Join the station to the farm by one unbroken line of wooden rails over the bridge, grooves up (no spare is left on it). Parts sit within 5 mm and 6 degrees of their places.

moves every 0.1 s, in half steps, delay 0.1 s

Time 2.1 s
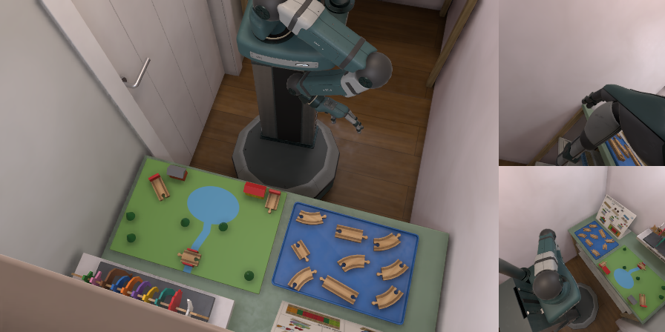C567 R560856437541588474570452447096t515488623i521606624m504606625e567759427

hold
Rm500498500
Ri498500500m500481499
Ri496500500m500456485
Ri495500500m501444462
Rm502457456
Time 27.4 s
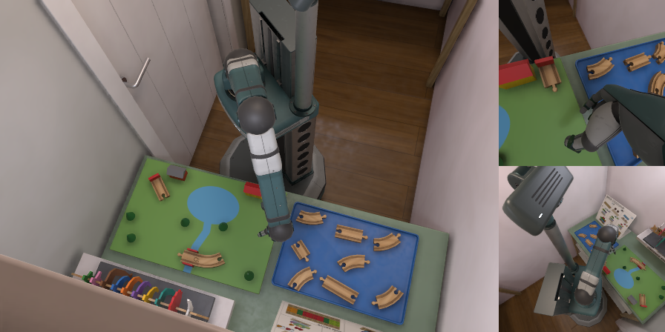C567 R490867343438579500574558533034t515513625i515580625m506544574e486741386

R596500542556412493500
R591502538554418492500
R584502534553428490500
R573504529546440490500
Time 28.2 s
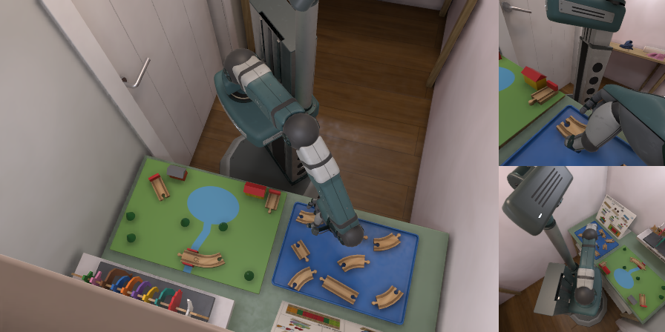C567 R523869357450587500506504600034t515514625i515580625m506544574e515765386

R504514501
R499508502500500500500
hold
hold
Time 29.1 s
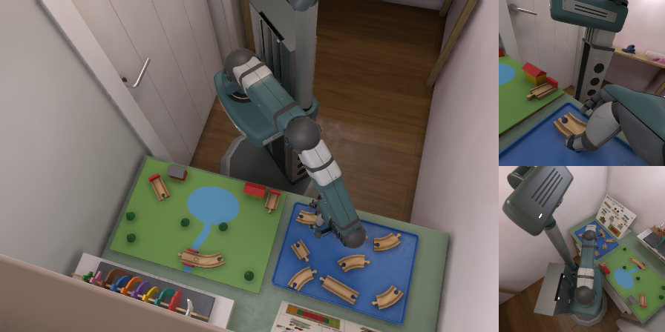C567 R524872357451587501503501600034t515513625i515580625m506544574e516770386

R499522502
R500520500
R500516500
R500510500
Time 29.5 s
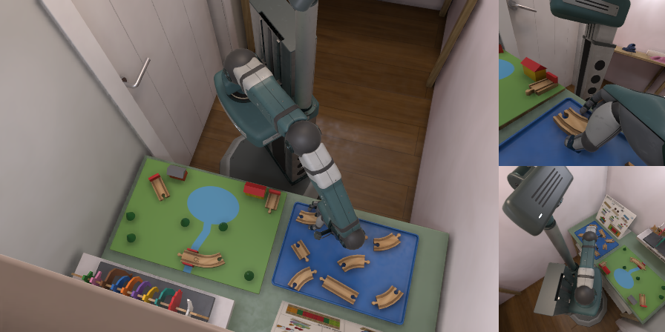C567 R524877357450587501503501600034t515513625i515580625m506544574e516774385

R500504500
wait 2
Rt500505500i500495500
hold
Rt500505500i500495500
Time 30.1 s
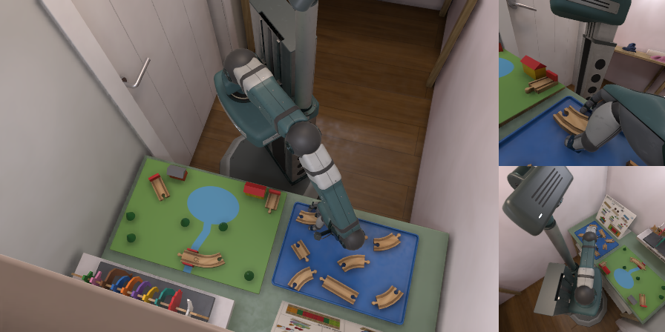C567 R524878357450587501503501600033t515514625i515579625m506544574e516775385

Rt500504500i500495500
Rt500504500i500495500
Rt500500499i500499500
Rt500505499i501495499m500500499
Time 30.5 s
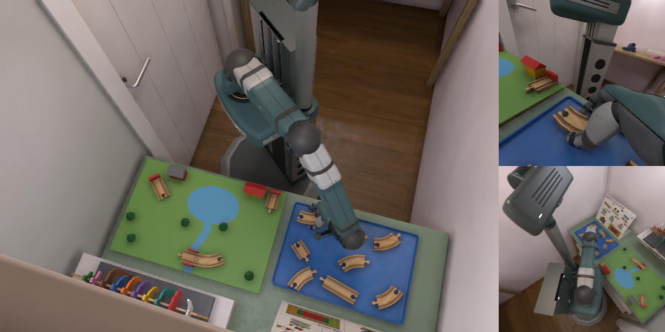C567 R524878357450587501503501600025t515519625i515574626m506544574e516775385

Rt501510498i502490498m500500497
Rt501514498i502487497
Rm500500497
Ri501487498m500500497
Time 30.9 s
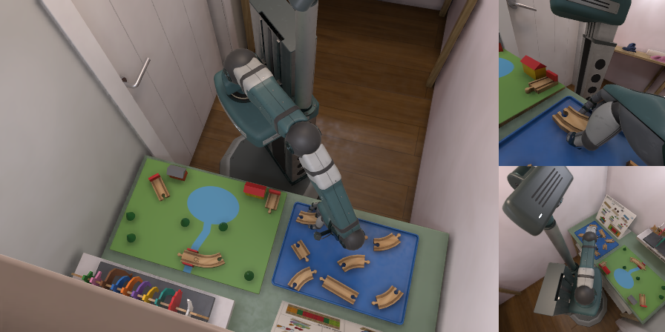C567 R524878357450587501503501600024t515520624i516573625m506544571e516775385

Rm500500497
Rm500500497
Rm500500497
R499492502
R498482501m500500497
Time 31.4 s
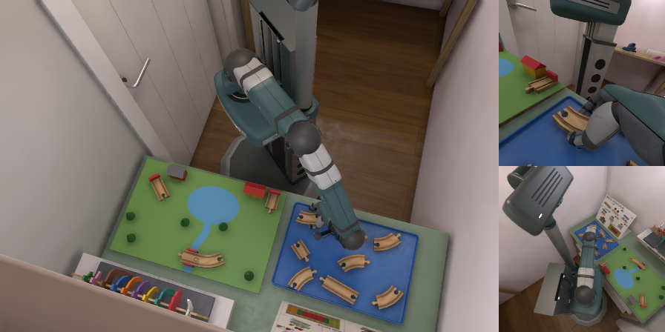C567 R524878357450587501503501600023t515520624i516573626m506544567e516775385

R493470502496504501500
R485462502491510504500
R472454503485520508500t502513498m500501498
R461450506478530511500
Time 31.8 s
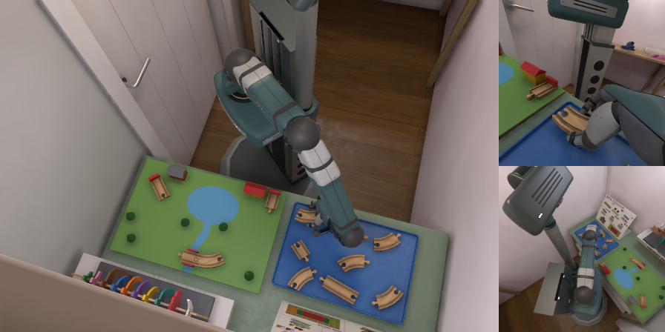C567 R522872358450586499507505600023t515520624i516573626m506544565e515768386

R444450507471542513500
R431450508465552515500
R419456508460566518500
R410462508457578519500
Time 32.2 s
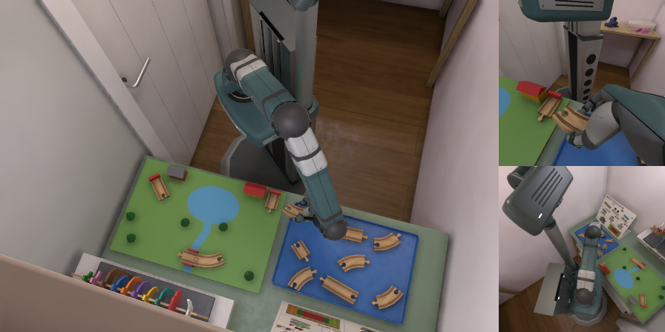C567 R511861359442581498534527590024t516520624i515573626m506545563e506750388

R407474507457584519500
R405486506460588518500
R405494506462592516500
R403496506463596514500
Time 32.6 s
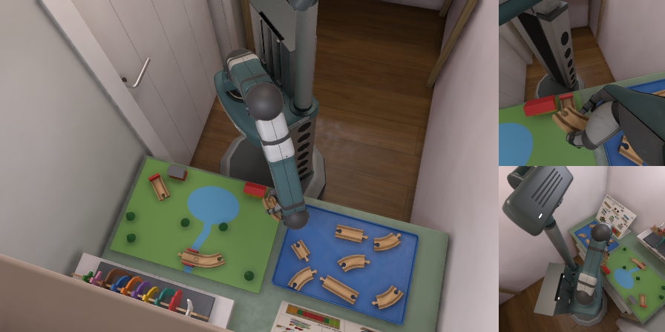C567 R490855361434574513571556542024t516520624i515573626m506545563e490733393

R403496506463598512500
R403496506464600511500
R400498507465602507500
R398498509465604505500
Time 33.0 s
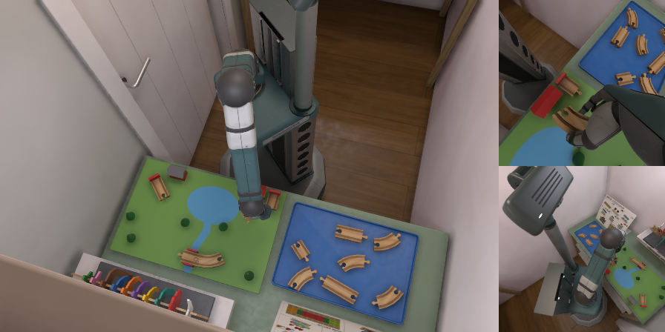C567 R469855363447576538570565470024t516520624i515573626m506545563e473724399

R398496509466604503500
R395496510465604500500
R394496514463602500500
R391496517463600498500
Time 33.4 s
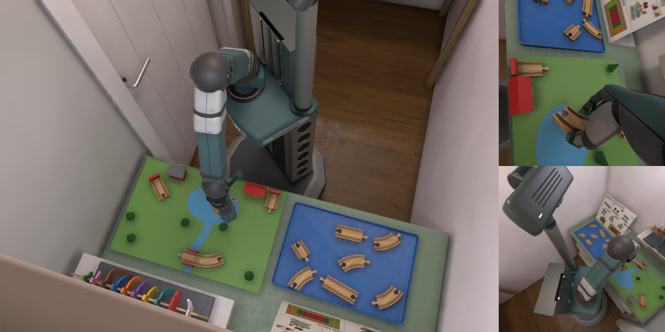C567 R451855364475585547529553420024t516520624i515573626m506545563e460719407

R391496519461598497500
R392498522459598497500
R393500524456594494500
R395504525454590495500
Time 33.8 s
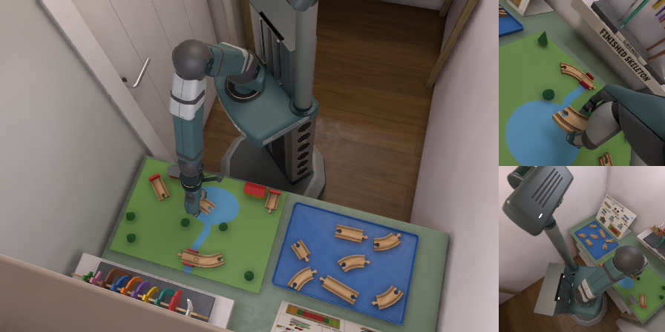C567 R427854367511597522455525414024t516520624i515573626m506545563e449716415

R399508526454584495500
R403516527454578493500
R416526524458564494500
R432538520464552496500
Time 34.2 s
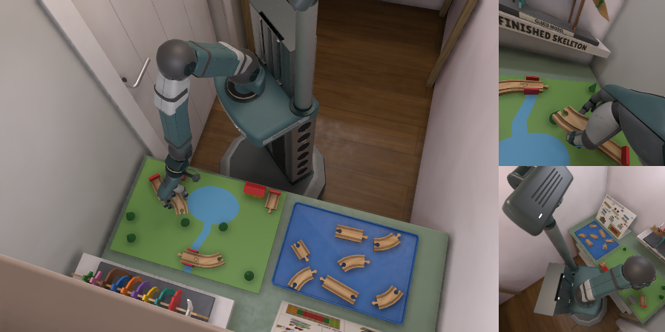C567 R409855370518597483415507448024t516520624i515573626m506545563e437720417

R450544515471538498500
R464546511480526498500
R477544506487516501500
R487540503494508500500
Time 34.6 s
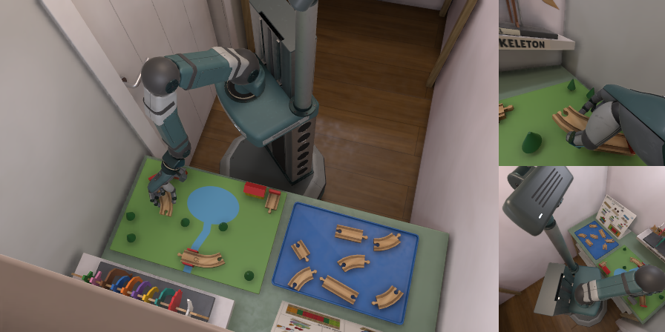C567 R395864372510588453402501481024t516520624i515573626m506545563e425731412

R493532502
R498522501
R499512502
hold
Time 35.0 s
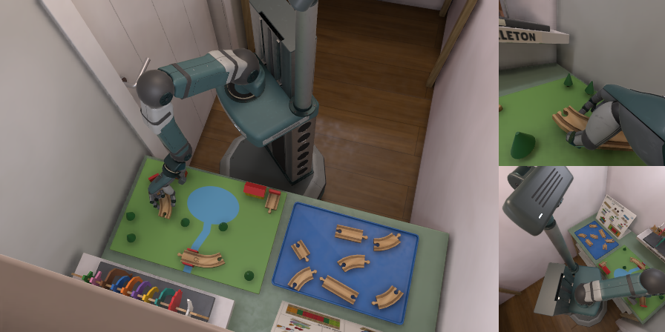C567 R393870372508586450401501485024t516520624i515573626m506545563e420739409

hold
hold
R500502500
R499504498501498502500
R499504498
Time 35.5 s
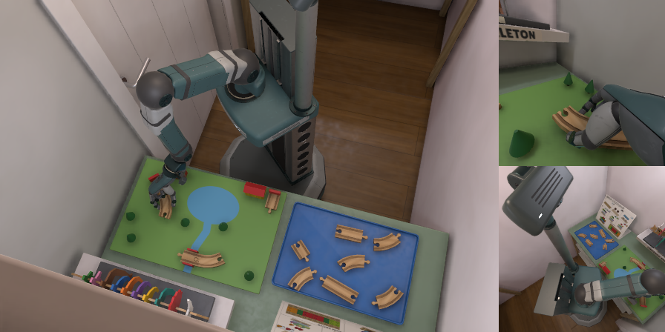C567 R393871372508586450401501484024t516520624i515573626m506545563e420739409

R499504498502498501500
R500508500502498501500
R500510500
R500510500
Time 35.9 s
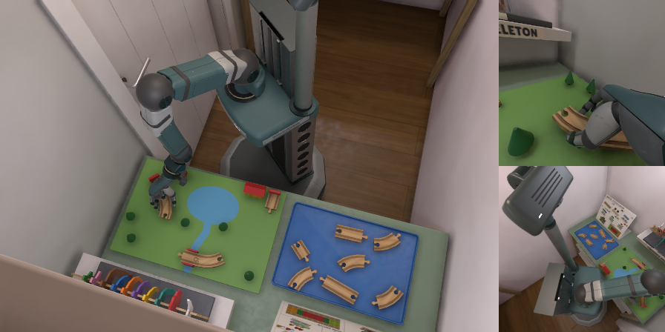C567 R393873372508587452401500483024t516520624i515573626m506545563e419741408

R500510500
R499510502
R499510502
R499508502
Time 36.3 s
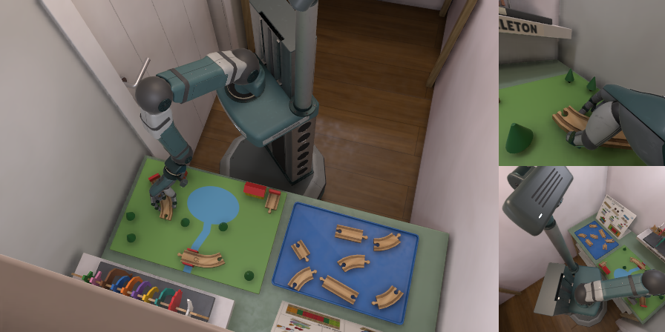C567 R393875372508587452401500483024t516520624i515573626m506545563e418743407

R500506500
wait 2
Rt500510498i501490498
Rt500503500i500497500
Rt500499500i500501500
Rt500497500i500503500
Rt500496500i500505500
hold
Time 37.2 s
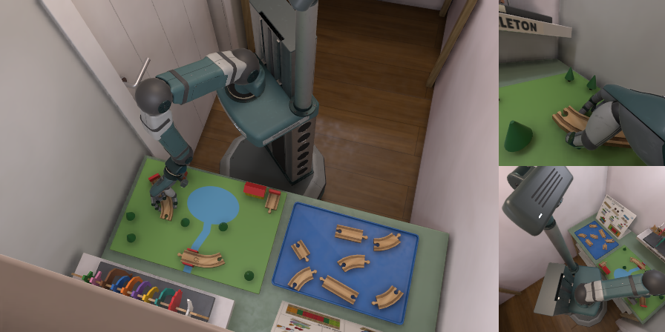C567 R393876372508587452401500483027t516518625i515574626m506545563e418744407

Rt500497500
Rt500497500i500502500
Ri500502500
Rt500499500
Ri500502500
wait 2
R500490500t500498500i500503500m500499505
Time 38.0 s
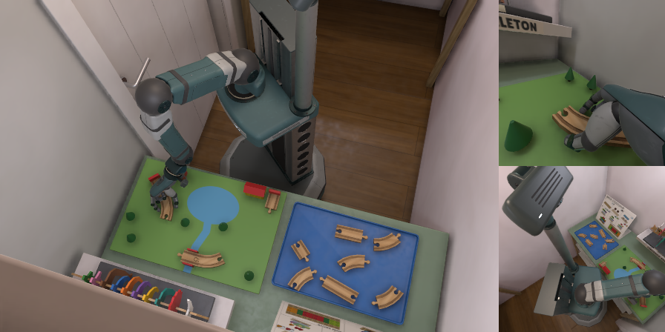C567 R393876372508587452401500483033t516514624i516579626m506545563e418744407

R502476501t499498500m500498507
R509460496500498500500t499499500i500501500m500498508
R522446489500496500500m500500506
R544440477498490499500i500499500m500501504
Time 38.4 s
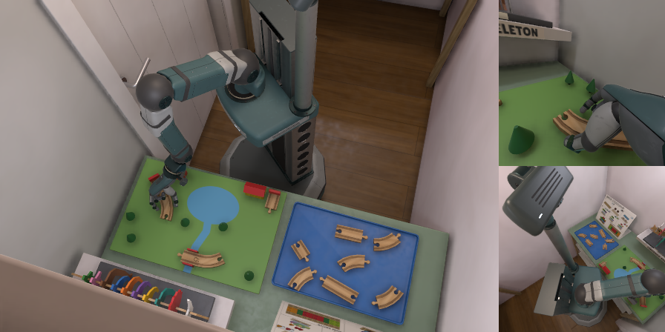C567 R394871372508587452402500482034t516513624i516581626m506543570e420739409

R569438463496484499500t500501500
R593444451496478499500m500500502
R610454442494474498500m500500501
R620472436494470498500
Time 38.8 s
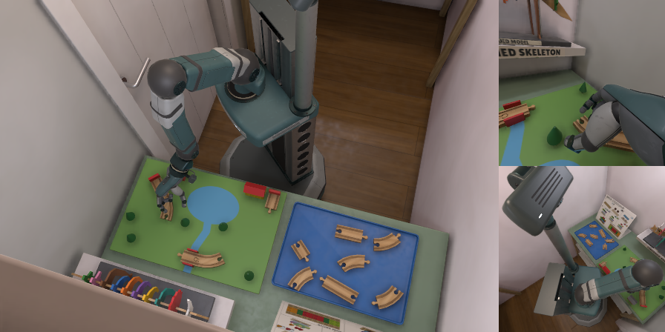C567 R407859365514586451404500471034t515513624i516581626m506544574e433728410

R622488435494470498500
R622496435493470496500
R622500435493470496500
R625502433495470496500
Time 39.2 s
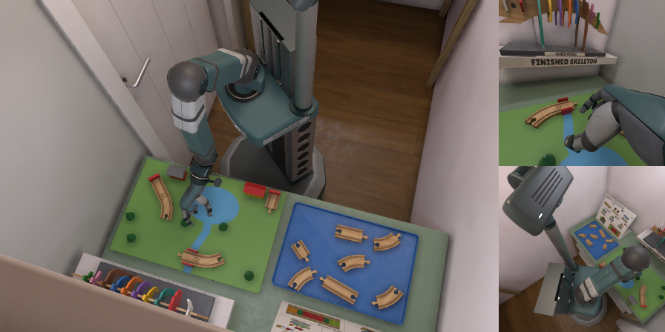C567 R429855354524584452411499454034t515514624i516581626m506543574e447725404

R625502433495470495500
R624502435495472495500
R624502435495472495500
R624500435493474494500
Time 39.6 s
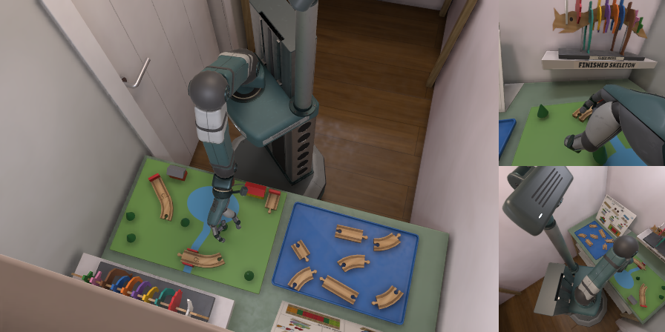C567 R458855339538581456425500434034t515514624i516581626m506543574e460727397

R624500435495476495500
R624502435495476495500
R624502435495478495500
R624502437496480493500
